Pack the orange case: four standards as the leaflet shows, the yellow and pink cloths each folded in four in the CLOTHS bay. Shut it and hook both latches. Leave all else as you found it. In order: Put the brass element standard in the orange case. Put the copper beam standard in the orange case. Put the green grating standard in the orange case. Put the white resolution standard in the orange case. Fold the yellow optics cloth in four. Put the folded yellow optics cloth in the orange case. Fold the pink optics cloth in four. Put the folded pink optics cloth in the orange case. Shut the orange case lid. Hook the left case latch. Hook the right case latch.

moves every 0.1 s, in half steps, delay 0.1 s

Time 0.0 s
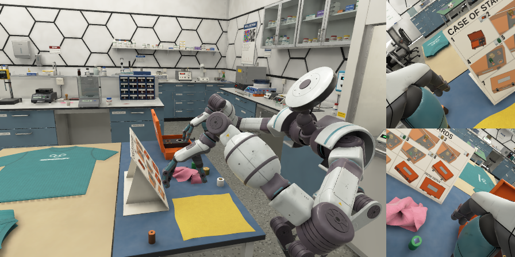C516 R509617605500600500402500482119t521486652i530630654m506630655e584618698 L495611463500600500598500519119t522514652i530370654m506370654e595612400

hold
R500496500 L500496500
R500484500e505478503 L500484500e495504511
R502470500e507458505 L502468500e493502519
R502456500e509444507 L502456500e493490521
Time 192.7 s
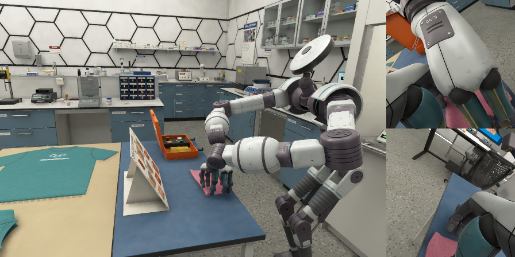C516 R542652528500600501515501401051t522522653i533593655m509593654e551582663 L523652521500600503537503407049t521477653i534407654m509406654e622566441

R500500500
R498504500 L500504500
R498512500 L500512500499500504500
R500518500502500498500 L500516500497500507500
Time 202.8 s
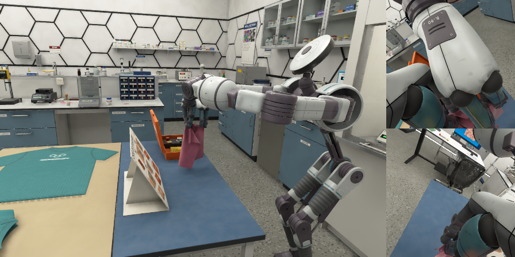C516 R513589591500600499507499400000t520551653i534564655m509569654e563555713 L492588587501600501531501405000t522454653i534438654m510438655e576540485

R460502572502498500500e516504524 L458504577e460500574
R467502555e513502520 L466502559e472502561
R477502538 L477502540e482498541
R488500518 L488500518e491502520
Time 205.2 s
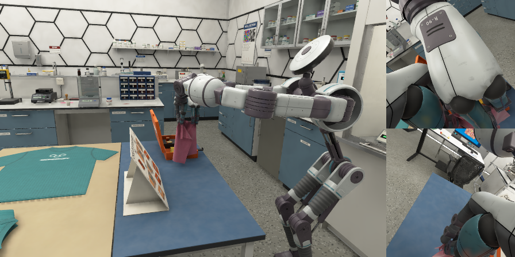C516 R504589606500600500508500400000t520551653i534564655m509569654e566556717 L483589603500600501531501405000t522454653i534438654m510438655e568540498

hold
hold
hold
hold
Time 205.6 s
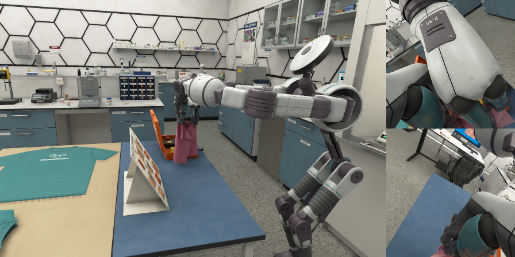C516 R504589606500600500508500400000t520551653i534564655m509569654e566556717 L483589603500600501531501405000t522454653i534438654m510438655e568540498

hold
hold
hold
hold
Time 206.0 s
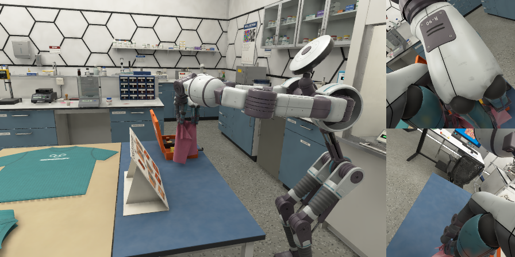C516 R504589606500600500508500400000t520551653i534564655m509569654e566556717 L483589603500600501531501405000t522454653i534438654m510438655e568540498

hold
hold
hold
hold
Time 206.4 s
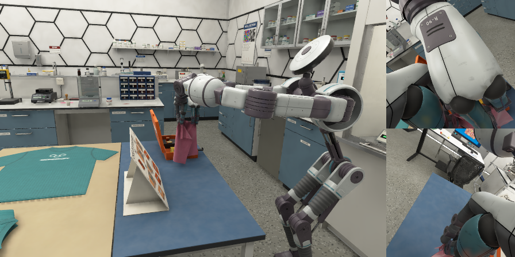C516 R504589606500600500508500400000t520551653i534564655m509569654e566556717 L483589603500600501531501405000t522454653i534438654m510438655e568540498

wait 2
R494488487 L496488486
R490474471 L490474471
R483456452 L483456450
R479446438500502500500e468466446 L479446436e512478482
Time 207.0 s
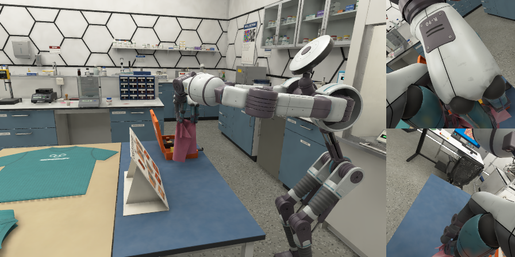C516 R502585602501600500508500400000t520551653i534564655m509569654e563554712 L482585598500600501531501405000t522454653i534438654m510438655e569539496

R475434425e464458432 L473434427e512472482
R475430421e463456424 L473428423500502500500e512472486
R475434425500502502500e467460426 L475434425e506476487
R474440433 L476440431e505480493
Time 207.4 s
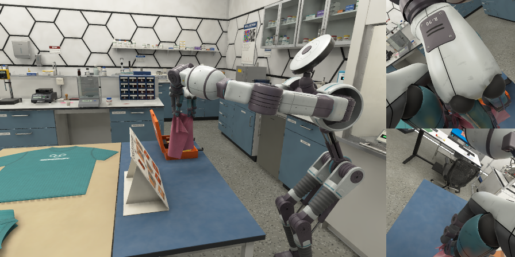C516 R497571586501600500507500400000t520551653i534564655m509569654e556545698 L477571583500600502531502405000t522454653i534438654m510438655e572534493

R481450448 L480450446e504480497
R486462462 L486464462e502484500
R493482481 L493480481e500492500
R497494494 Le498498502
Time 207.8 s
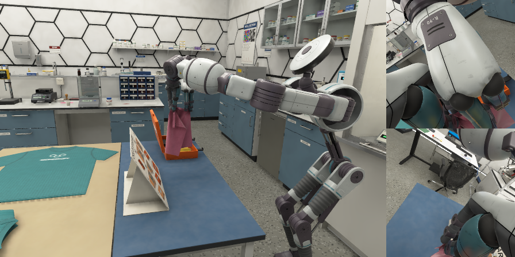C516 R494563577500600500507500400000t520551653i534564655m509569654e553540688 L474563574500600502531502405000t522454653i534438654m510438655e573531492

hold
hold
hold
hold
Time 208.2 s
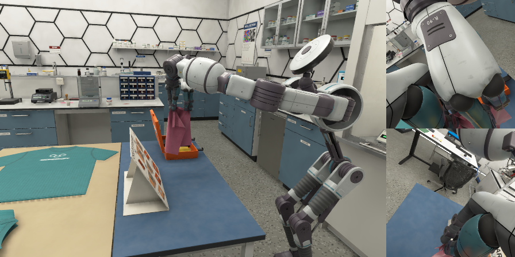C516 R494563578500600500507500400000t520551653i534564655m509569654e553540688 L474563574500600501531501405000t522454653i534438654m510438655e573531492

R502498498
L500500498
hold
hold
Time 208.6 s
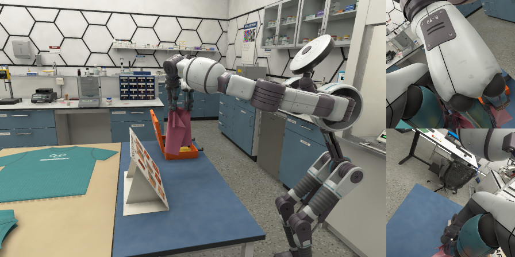C516 R494563577500600500507500400000t520551653i534564655m509569654e553540688 L474563574500600501531501405000t522454653i534438654m510438655e573531492

hold
hold
Lt501488497i499500500m498511493
Lt500507502i501480504m497516481
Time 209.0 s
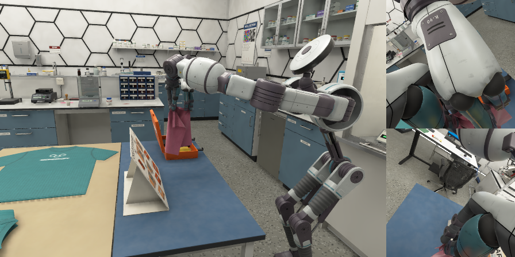C516 R494563577500600500507500400000t520551653i534564655m509569654e553540688 L474563574500600501531501405000t522454653i534438654m510438655e573531492

Lt499534504i497455504m497517460
Lt499545501i490444499m499508447
Lt500544498i490459496m501493460
Lt500530495i493475494m502492482
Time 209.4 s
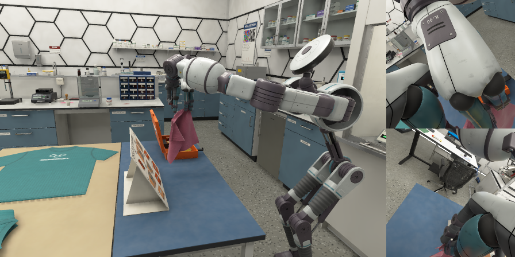C516 R494563577500600500507500400000t520551653i534564655m509569654e553540688 L474563574500600501531501405050t522491656i528386658m507453606e573531492

Lt500517496i496490496
Li497495498m500498497
Li498498499
Lt500495501i499501500m500499498
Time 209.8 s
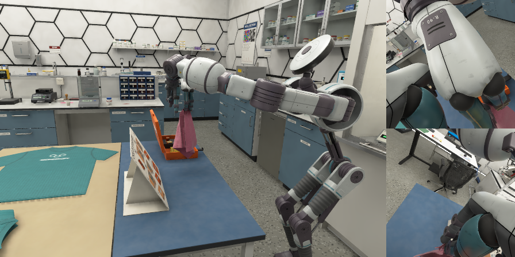C516 R494563577500600500507500400000t520551653i534564655m509569654e553540688 L474563574500600501531501405084t522514652i522372653m508446593e573531492

L503500490502496498500t499491501i499506501
L503500475503490495500t500489501i500510501
L503500453505482493500t500489500i500510500e519500461
L507500436507476493500t500490500i500510500e529500447
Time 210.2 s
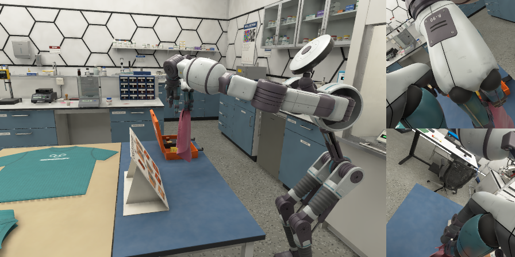C516 R494563578500600500507500400000t520551653i534564655m509569654e553540688 L474563571502600503535502406069t522503653i522381654m509446593e574532490

L511500424509472491500t500490500i500510500e541502434
L517506419508468489500t500489500i500510500e546506429
L528512423508464489500t500489500i500510500e557508419
L543524431510464488500t500489500i500510500e563512414
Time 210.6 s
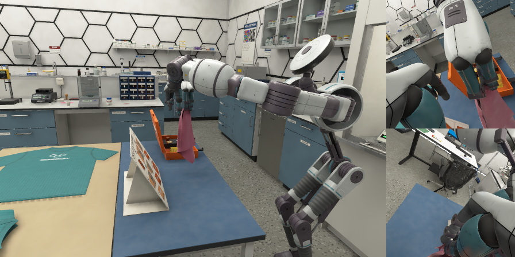C516 R494563577500600500507500400000t520551653i534564655m509569654e553540688 L477564556507599509554504416049t522490653i522394654m509446593e581532478

L561536443510464488500t500490500i500511500e574514409
L577550457508466489500t500491500i500511500e582518410
L589560469508466489500t500491500i501511500e583518416
L591562473510468488500t500491500i500504500e586520421
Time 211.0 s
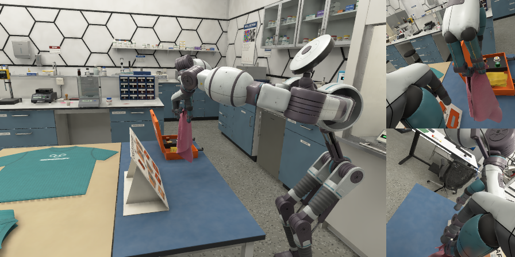C516 R494563577500600500507500400000t520551653i534564655m509569654e553540688 L493574545511598519576504435028t522476653i522409654m509446593e600536456

L591560475510468488500t500498500i501504500e589516429
L589562475510466488500t500498500i500503500e586518435
L578556481513466492500t500501500i500501500e583518444
L563548485517468494500t500494499i500505499m500500498e576522453
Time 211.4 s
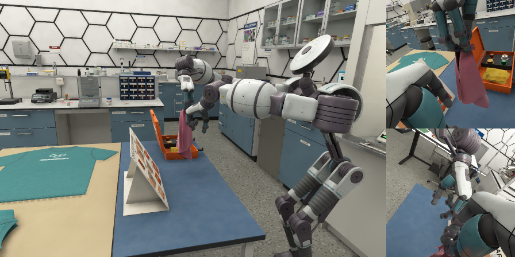C516 R494563577500600500507500400000t520551653i534564655m509569654e553540688 L509584542512595528588503453023t522472653i523413654m509446593e614538446

L547542491522468495500t500499500i500501500m499500500e565520462
L538538495522468497500t500497500i500502500m499500500e560522467
L532534497522468499500t500502501i500497501m500500501
L528532500524470501500t500499500i500500501
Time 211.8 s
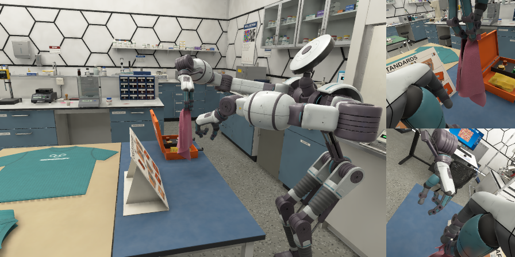C516 R494563577500600500507500400000t520551653i534564655m509569654e553540688 L519592541505590543597507475019t522470653i523414654m508446592e628542438

L524526501525470503500t501492499i501507499m501500498
L524530501524470501500t500499500i500501500m500500501
L523530503524468501500m500500501
L521528503525468503500
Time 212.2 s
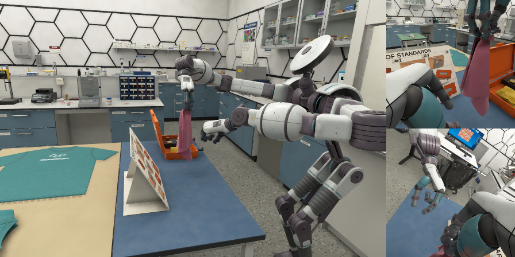C516 R494563577500600500507500400000t520551653i534564655m509569654e553540688 L524598542491580559599510501017t522468653i523415655m509446593e640549433

L519526505525470503500
L519526505527470502500
L517526506527470502500
L517526506525470503500
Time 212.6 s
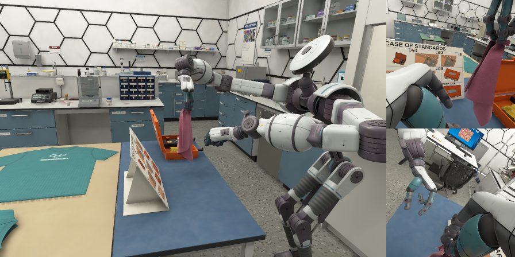C516 R494563577500600500507500400000t520551653i534564655m509569654e553540688 L527603544476568569597510524019t522469653i523414655m509446593e646557431

L515526506525470503500
L515526508525470503500e508536501
L515526508525468505500
L516524510525468505500
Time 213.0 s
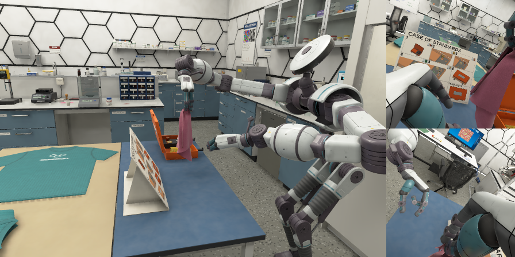C516 R494563577500600500507500400000t520551653i534564655m509569654e553540688 L529607545462557572590507542019t522469653i523414655m509446593e649564431

L513524508525472503500
L509518507521476503500
L509514505514482502500
L507510505510488503500
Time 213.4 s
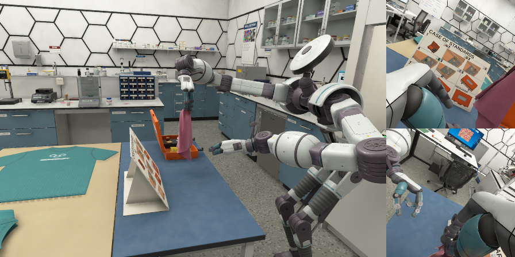C516 R494563577500600500507500400000t520551653i534564655m509569654e553540688 L531611546446545572581502559019t522469653i523414655m509446593e648572432

L503506504506494501500
hold
L500500500
hold
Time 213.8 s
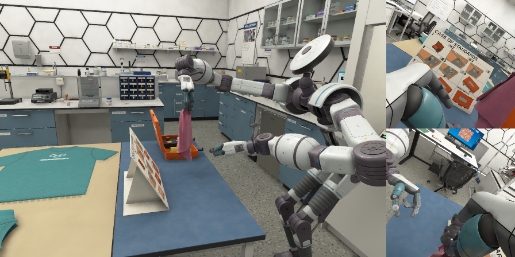C516 R494563577500600500507500400000t520551653i534564655m509569654e553540688 L532612547443542571578500562019t522469653i523414655m509446593e647575433

hold
hold
R499496496500496500500 L490506503502500502500
R499492490500488500500 L480512505507502503500
R500486484500482500500 L469520508509506505500
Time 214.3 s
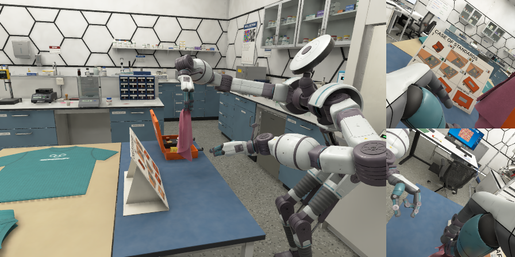C516 R494563577500600500508500400000t520551653i534564655m509569654e553540688 L531612547443541571578500562019t522469653i523414655m509446593e647575433

R499484480500476498500 L461526510511508507500
R499480478500472500500 L456530514513510508500e488554518
R499478476502468500500 L452534515516510510500e493574523
R498476474502468500500 L450536515516510510500e496588529
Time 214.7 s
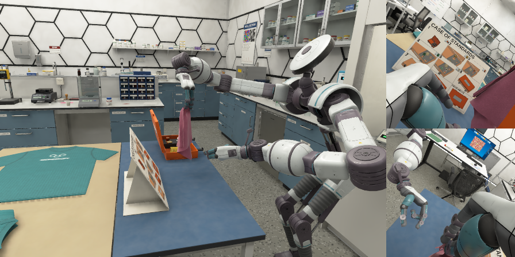C516 R494559574500600499523499403000t520551653i534564655m509569654e551540680 L524616550446534577581499558019t522469653i523414655m509446593e644582435

R500476474500470500500 L449534513516510510500e499594535
R501480478500474500500 L455530512514508510500e503590536
R500482484502478500500 L463524509511506508500e505580536
R501490490502484500500 L475516508507504507500e506562527
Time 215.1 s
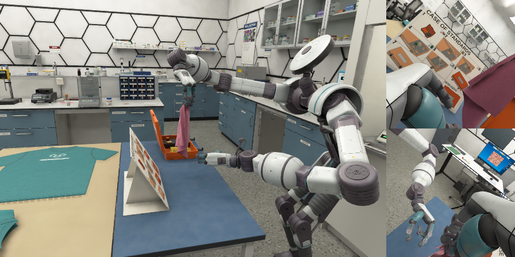C516 R494554568501600499545499411000t520551653i534564655m508569654e549536665 L513623553450521584586500551019t522469653i523414655m509446593e643603443

R501494494502490500500 L484510504505502503500e507544519
R500496498500494500500 L492504503e504524512
Le503510506
R500500500
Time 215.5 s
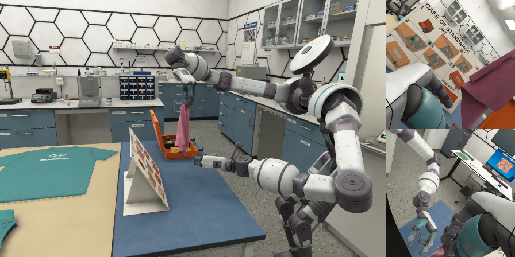C516 R494553567501600500551499414000t520551653i534564655m508569654e548535662 L510625554451518586587500549019t522469653i523414655m509446593e644608446

hold
hold
hold
hold
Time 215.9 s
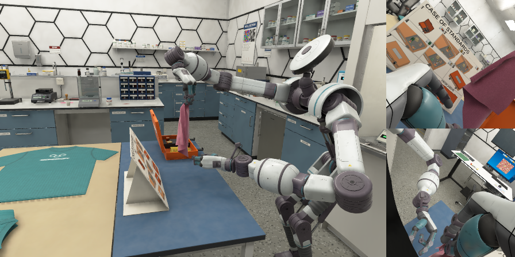C516 R494553567501600500551499414000t520551653i534564655m508569654e548535662 L510625554451517585587500550019t522469653i523414655m509446593e644609446

hold
hold
hold
hold
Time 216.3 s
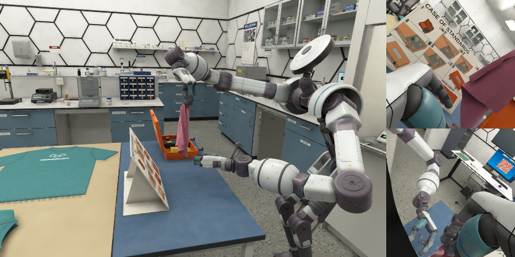C516 R494553567501600500551499414000t520551653i534564655m508569654e548535662 L510625554451517585587500550019t522469653i523414655m509446593e644609446

hold
hold
hold
hold
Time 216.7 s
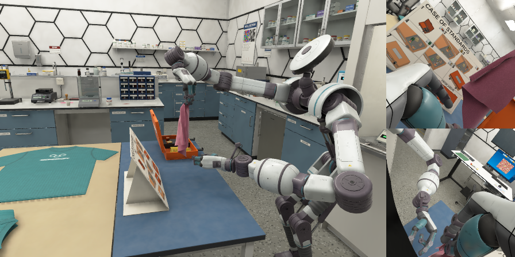C516 R494553567501600500551499414000t520551653i534564655m508569654e548535662 L510625554451517585587500550019t522469653i523414655m509446593e644609446

hold
hold
hold
hold
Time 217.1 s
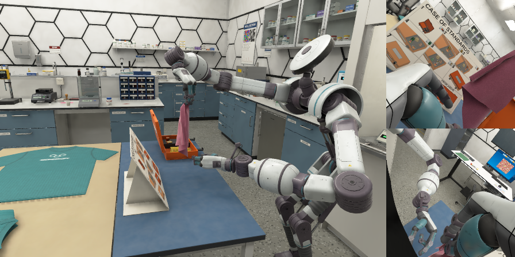C516 R494553567501600500551499414000t520551653i534564655m508569654e548535662 L510625554451517585587500550019t522469653i523414655m509446593e644609446

hold
hold
hold
hold
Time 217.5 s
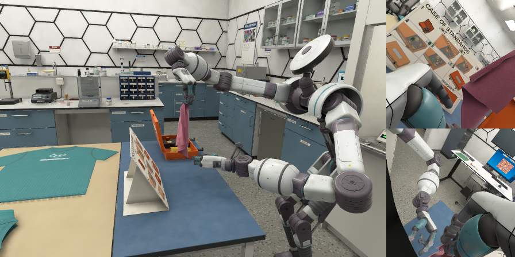C516 R494553567501600500551499414000t520551653i534564655m508569654e548535662 L510625554451517585587500550019t522469653i523414655m509446593e644609446

hold
hold
hold
hold
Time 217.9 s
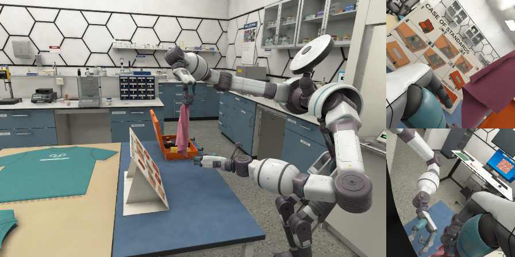C516 R494553567501600500551499414000t520551653i534564655m508569654e548535662 L510625554451517585587500550019t522469653i523414655m509446593e644609446

hold
hold
L490506512i500501500
L477510525e482536529
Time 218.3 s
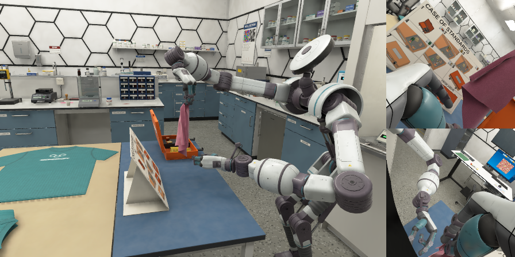C516 R494553567501600500551499414000t520551653i534564655m508569654e548535662 L510625554451518585587500550019t522469653i523414655m509446593e643609447

L465516539e476558546
L460520546e473566554
L461520550e472566561
L463516552e473564562
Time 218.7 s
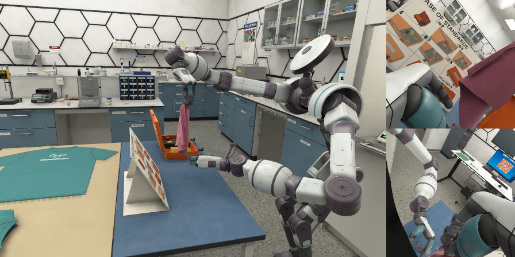C516 R494553567501600500551499414000t520551653i534564655m508569654e548535662 L504628561451518586587500549018t522469653i523415655m509446593e639618454

L467514551e472550557
L471512551e468534547
L477506538e473520534
L486506526e483512521
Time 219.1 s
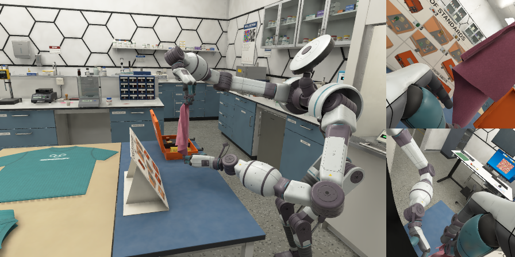C516 R494553567501600500551499414000t520551653i534564655m508569654e548535662 L497631571451517586587500549018t522469653i523415655m509446593e633628465

Le491506509
L499500504
hold
L500500500502500502500
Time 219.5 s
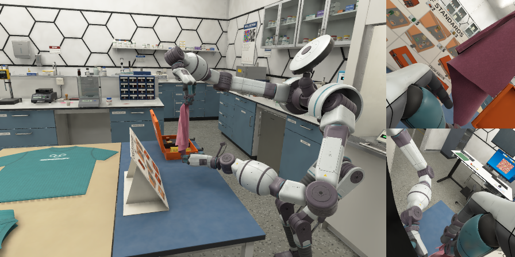C516 R494553567501600500551499414000t520551653i534564655m508569654e548535662 L495632575451518585587500550018t522469653i523415655m509446593e630630468

hold
L500500500500500500500
hold
L500500500
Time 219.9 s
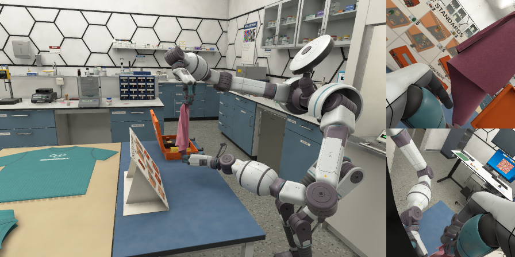C516 R494553567501600500551499414000t520551653i534564655m508569654e548535662 L495632575451517586587500550018t522469653i523415655m509446593e631630468

hold
hold
Lt500499500i500501500
Lt500495500i500505500
Lt500494500i500505500
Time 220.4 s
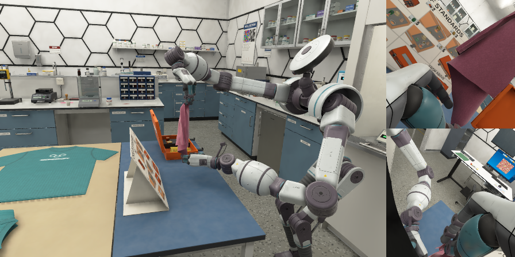C516 R494553567501600500551499414000t520551653i534564655m508569654e548535662 L495632575451517585587500550018t522469653i523415655m509446593e631630468

Lt500495500i501506500
Lt500495500i501506500
Lt500495500i501505500
Lt499495500i500505500
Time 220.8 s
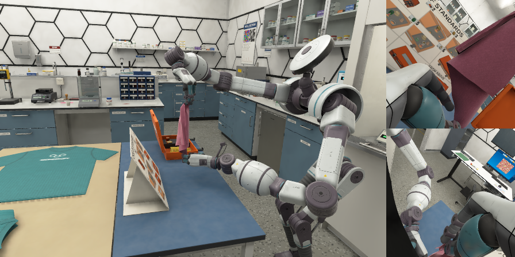C516 R494553567501600500551499414000t520551653i534564655m508569654e548535662 L495632575451517586587500550008t522463653i524422655m509446593e631630468

Lt499495500i500505500
Lt500495500i501505500
Lt500495500i501506500
Lt500495500i501506500
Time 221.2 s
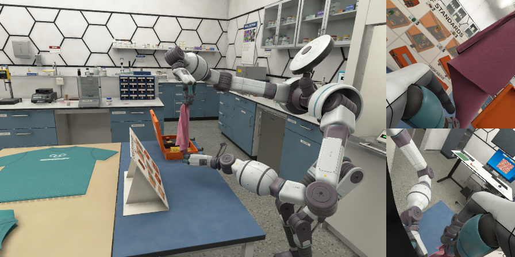C516 R494553567501600500551499414000t520551653i534564655m508569654e548535662 L495632575451517586587500550000t521456654i524428655m509446593e631630468

Lt500495500i500506500
Lt500495500i501506499
L503492495t500494500i501506499
L506484487t500493500e501480482
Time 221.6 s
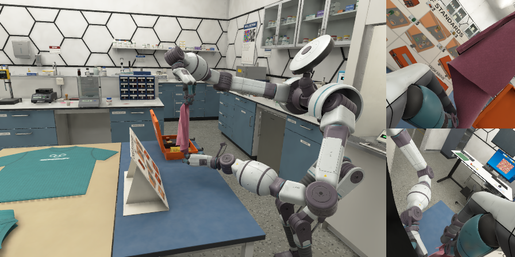C516 R494553567501600500551499414000t520551653i534564655m508569654e548535662 L495632575451517586587500550000t521451654i525434655m509446593e631630468

L511474480t500493498m500500499
L513470478t501485495i502512496m500500497
L510476482t502479492i503519493m500501496
Lt502477492i503521492m500500496
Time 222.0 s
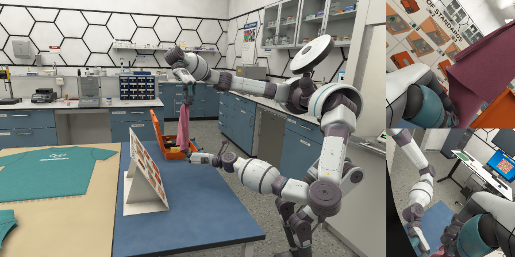C516 R494553567501600500551499414000t520551653i534564655m508569654e548535662 L497627571451517585587500550000t521450654i526436655m509446591e632625463

Lm500500496
Lm500500496
Lm500500496
Lm500500496
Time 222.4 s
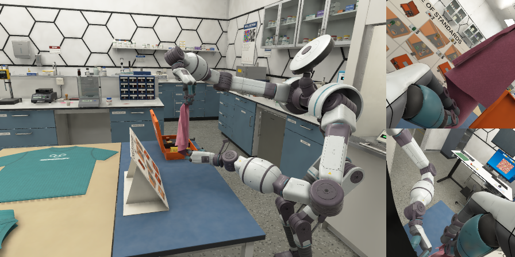C516 R494553567501600500551499414000t520551653i534564655m508569654e548535662 L497626570451517585587500550000t522448654i532437655m509446586e632625463

Lt499500499i493498500m500499497
Lt499501499i494497500m500500502
Lt500493498i496505498m500500505
Lt502489497i501511496m500500504
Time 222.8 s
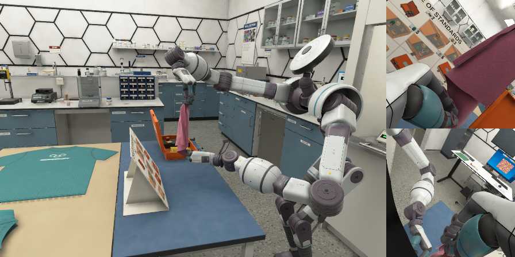C516 R494553567501600500551499414000t520551653i534564655m508569654e548535662 L497626570451517585587500550000t520450654i527434656m509446583e632625463

Lt503482495i502518494m500499500
R500500500500504500500 L502500498t504485495i502515494m500500499
R500500500500508500500 L504500497t503498498i500502498m500500502
R500500502500516500500 L505500495t503515500i498486500m500500506
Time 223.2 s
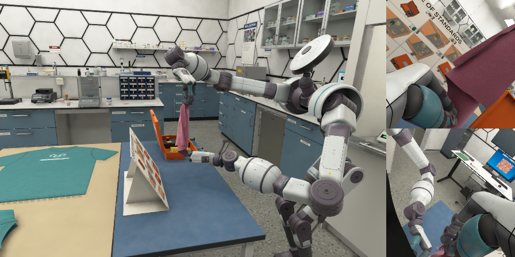C516 R494553567501600500550499414000t520551653i534564655m508569654e548535662 L497626570451517585587500550000t519448654i525435655m509445586e632625463

R499500504500524500500 L507500493500498500500t503516499i497479500m500500506
R499500506500530500500 L507500491t501519500m500500504
R499498506498534500500e506496546 L509500491500498500500t500511500
R499498506498536500500 L510500488500498500500
